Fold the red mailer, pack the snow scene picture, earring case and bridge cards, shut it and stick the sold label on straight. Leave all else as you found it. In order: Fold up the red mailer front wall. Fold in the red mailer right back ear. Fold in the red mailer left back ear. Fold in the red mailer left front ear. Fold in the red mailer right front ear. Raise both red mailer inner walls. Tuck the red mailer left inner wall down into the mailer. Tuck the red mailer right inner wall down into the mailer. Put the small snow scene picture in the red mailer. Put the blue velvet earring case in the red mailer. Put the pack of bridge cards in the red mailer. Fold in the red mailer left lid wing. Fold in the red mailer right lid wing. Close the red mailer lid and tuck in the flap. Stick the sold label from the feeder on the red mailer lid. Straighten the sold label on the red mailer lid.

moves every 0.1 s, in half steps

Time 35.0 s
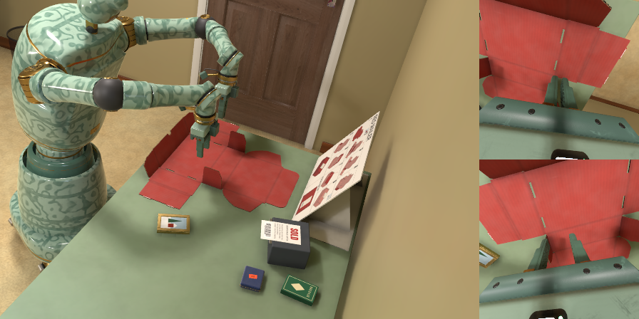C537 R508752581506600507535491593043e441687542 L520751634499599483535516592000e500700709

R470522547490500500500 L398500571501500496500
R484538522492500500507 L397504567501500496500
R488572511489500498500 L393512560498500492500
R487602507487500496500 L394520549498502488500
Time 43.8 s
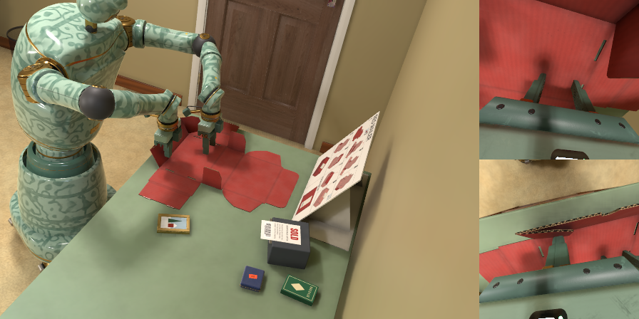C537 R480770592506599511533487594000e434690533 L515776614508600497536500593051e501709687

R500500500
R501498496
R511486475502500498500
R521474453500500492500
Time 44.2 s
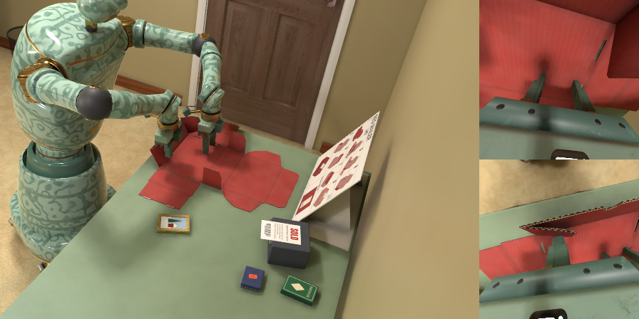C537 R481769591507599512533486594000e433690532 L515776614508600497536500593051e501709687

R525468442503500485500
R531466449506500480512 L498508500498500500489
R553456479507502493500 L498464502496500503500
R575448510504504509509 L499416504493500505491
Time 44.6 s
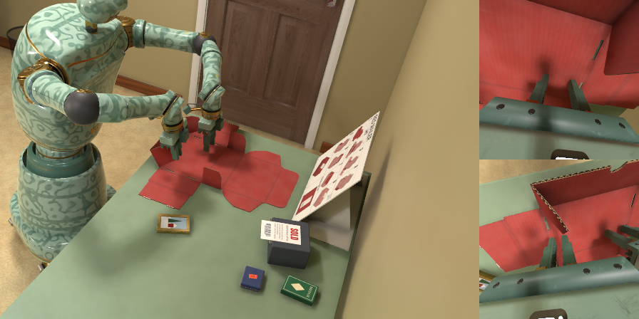C537 R491759582515598516532480593019e427690526 L515771614507600495536502593033e501708688

R569450521501502516500 L502394510491500506500
R547464513500500512503 L501408516493500505500
R525480501499500506500 L503436526
R509490492499502504509 L509464545499498504512
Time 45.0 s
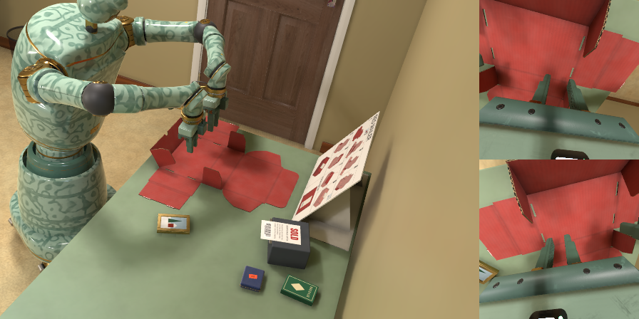C537 R500753584507598516534482592031e436687536 L516755619504600491536507593033e501698694

R493492473496502503500 L515484579501498506500
R480492449494500503513 L521492608503500506523
R462494422494500503500 L522496622504502507500
R448496402493500504513 L522502622504502507503
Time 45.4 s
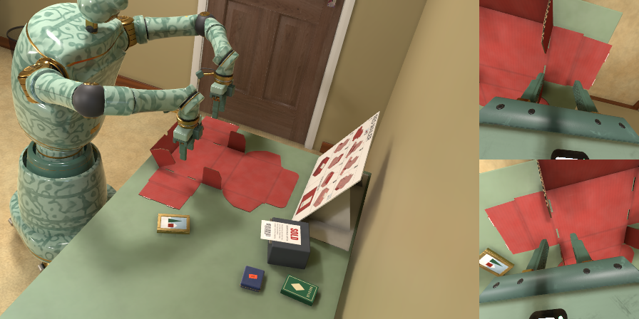C537 R496752574505599513535486593043e431687531 L520753638500600492536508593056e499698712

R443500395491500504500 L520518600
R444506399491500504504e438500455 L517538578503500504500
R455522415493500504500 L519570566
R467540433 L519590557
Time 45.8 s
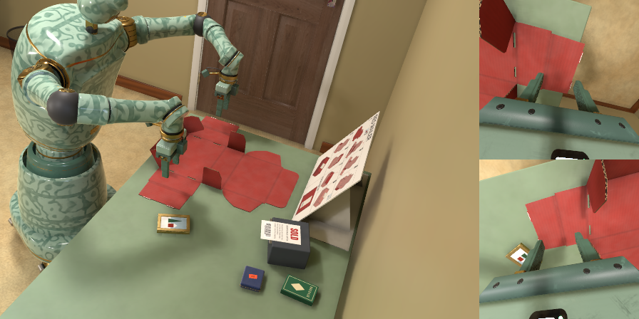C537 R484754552504600508535492593060e417688521 L525764657497600493536508593059e496704726

R473568446 L513564536
R476584452498500502500 L502524512
R483562467
hold
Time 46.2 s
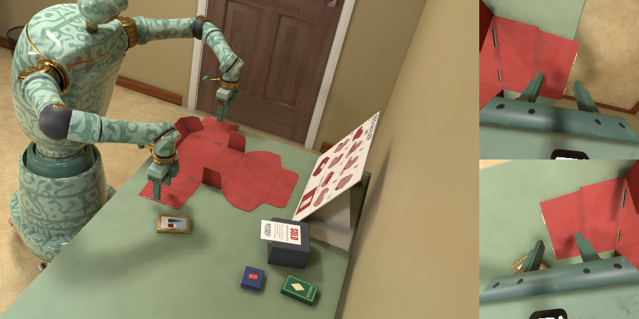C537 R481768543502600507535492593060e413696516 L526770660497600493536507593059e496709729

L500498502
R500498502
hold
hold
L498498500
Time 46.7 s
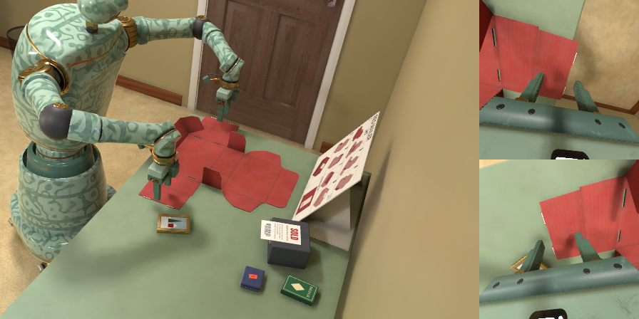C537 R481768543502600507535493593060e413696516 L526769660497600493536507593059e496709729

hold
hold
hold
R496514503 L496514501
R493526504 L494528503
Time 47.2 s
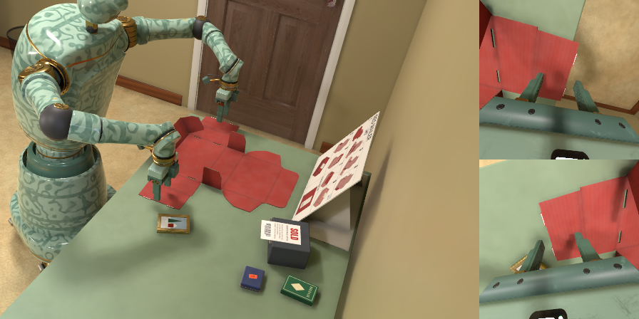C537 R481769544502600507535493593060e413696516 L526770660497600493536507593059e496709729

R494530503 L494532503
R498526502 L498526500500500498500
R498520500 L498520500
R498514500 L498514500
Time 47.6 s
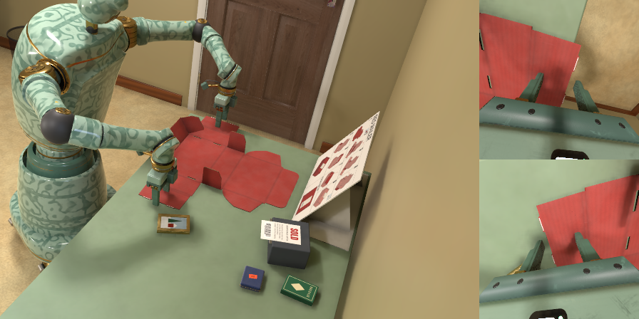C537 R480775544502600507535493593060e414699516 L525777661498600493536507593059e496712729

L498506500
R498504500
R498504500500500500500 L500502500
hold
hold
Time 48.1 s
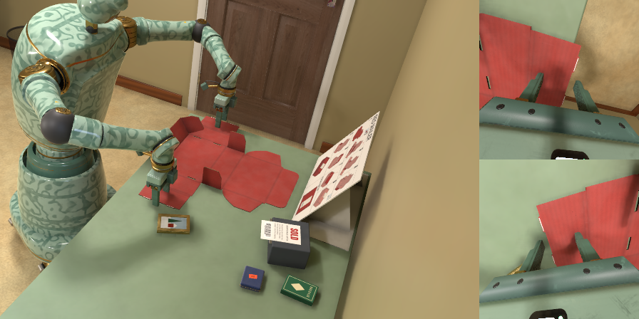C537 R480775544503600506535493593060e414699516 L525777661498600493536507593059e495713729

R502502508 L497502494
R505500513 L495502487
R506498521 L492502481
R506498521 L492502479
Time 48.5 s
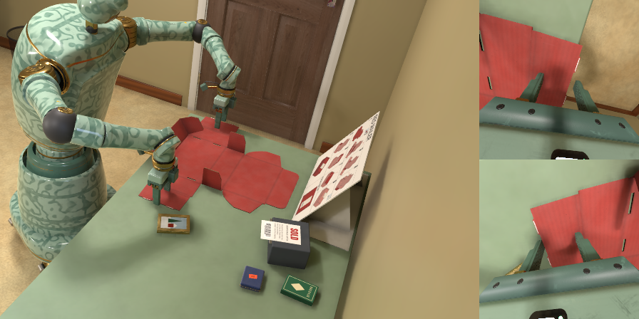C537 R481775546502600506535494593062e415699516 L524777659498600493536507593059e496713728

R505498517 L493502485
hold
hold
R507484513498500500500 L495488487504500499500
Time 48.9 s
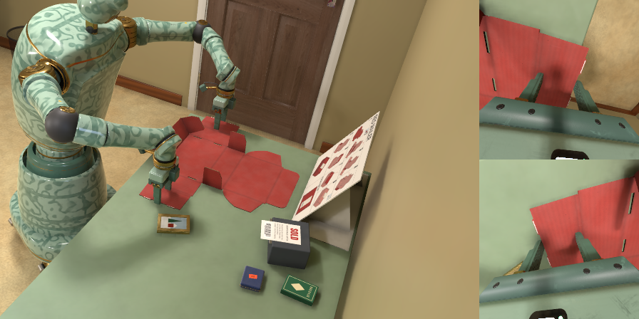C537 R481775547502600505536495593062e416699517 L524777658498600494536506593060e496713727

R509472515492500502500 L495472483509500496500
R510464520491500504500 L492462479511500496500
R507464525493500504500 L487462474509500496500
R510468529494500501500 L486470472506500497500
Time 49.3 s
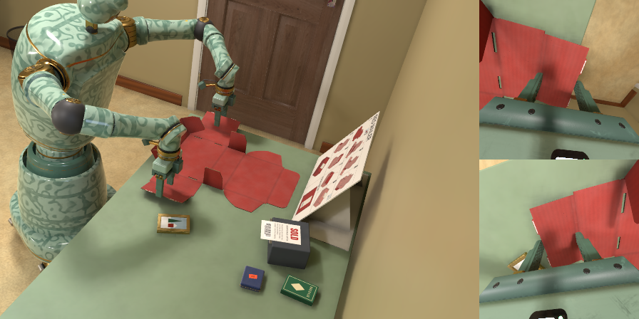C537 R482768548498600496536505593063e420693520 L524770656502600504535495593062e498707721

R509476527496498501500e518472521 L489476474502500500500
R502486508507498496500e494490499 L496486493493500504500
R493500483517500493500e464516472 L505502517483500507500
R484532462521500492500 L513530536479500508500
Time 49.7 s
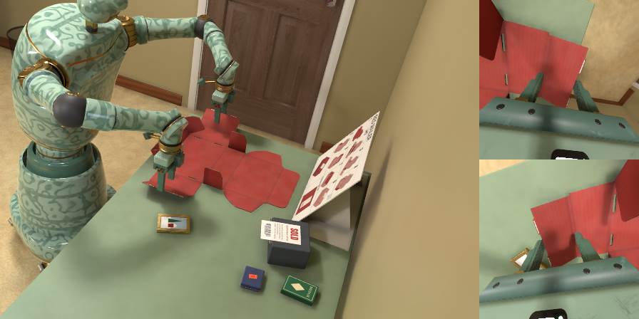C537 R482765548499600497536503593061e419691521 L524768656501600503535497594060e498705722

R482554461519500492500 L514550540479500506500
R491548483513500495500 L505546517
R502526512 L496528491
R509508523 L489510476
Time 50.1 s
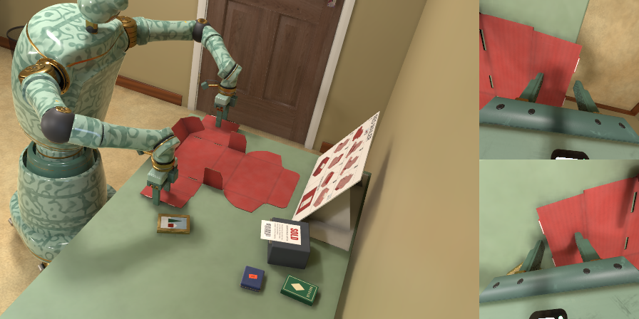C537 R481774545503600507535493593060e414699516 L525776659498600494535507593059e496712728

R509500523498500500500 L489500478
R505488517494500501500 L493486485504500499500
R505474517491500504500 L493474485509500496500
R507464523489500504500 L490466480511500496500
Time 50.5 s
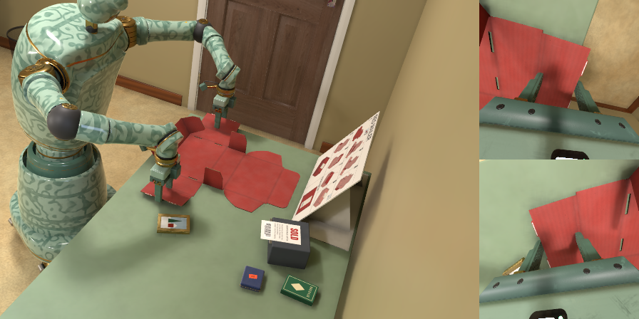C537 R482773547501600503536497593062e418696518 L524775657499600497535504594061e497710724

R510460529491500504494 L486462472509502496494
R513460534500500500500 L485462466500502500500
R514468540509500496487 L482468463491500504488
R514480538519500492500 L485480464483500507500
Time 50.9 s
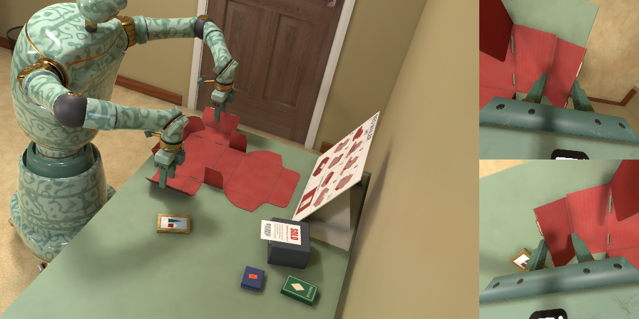C537 R483763552499600497536503593047e422690522 L522765652501600501535498594046e499705719

R512492530525500491485 L490490471477500509486
R505502515524500489500 L493500485475500509500
R499514504524500489481 L496512499475500509481
R494522491527500491500 L502522512473500509500
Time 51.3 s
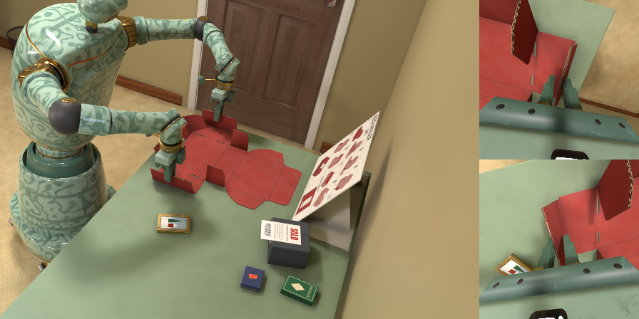C537 R485764555506599514535485592014e417695518 L521766648495599486535515593014e497708724

R491522483525500491500 L505522517473500509500
R493514487517500493500 L505514513483500507500
hold
hold
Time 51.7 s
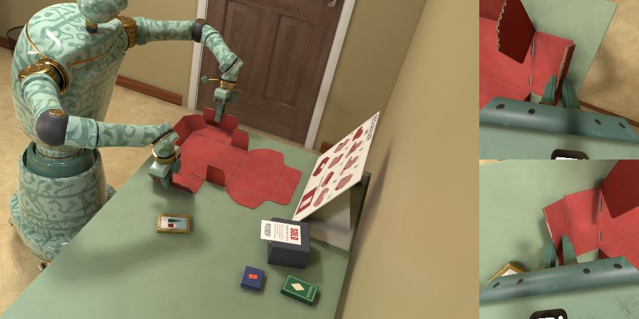C537 R484767553510596526534472590014e411700514 L522768651490596474534528590015e495713730

R500500502500500500486 L498500500500500500493
L498500500500500500493
R498502502 L497500496498500500495
hold
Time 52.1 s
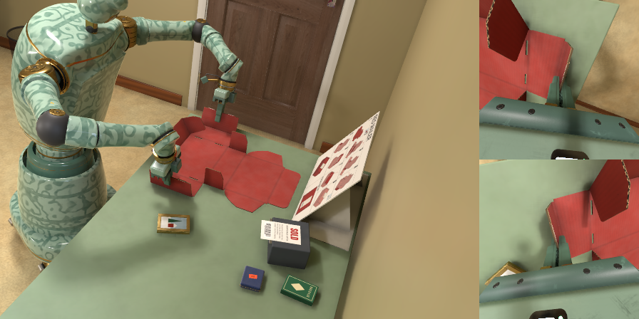C537 R484766553511596526534471590002e411700514 L522769650490596474534528590002e495713730

hold
hold
R500494502487500507500 L500490498511500496500
R502486508480500510500 L496482493521500492500
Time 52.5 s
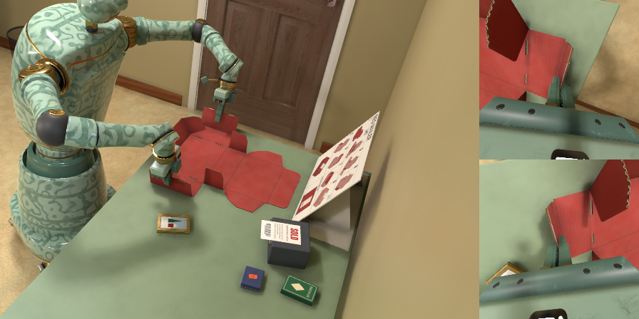C537 R484766554510596524534474590002e412700515 L521768650491596475534526590002e495713729

R505474513476500511500 L495474487525500491500e516458458
R505468517477500509500e537454532 L493468483521500492500
R509462523481500508500e535454534 L492462479519500492500
R510458529485500507500e534456536 L487458474517500493500
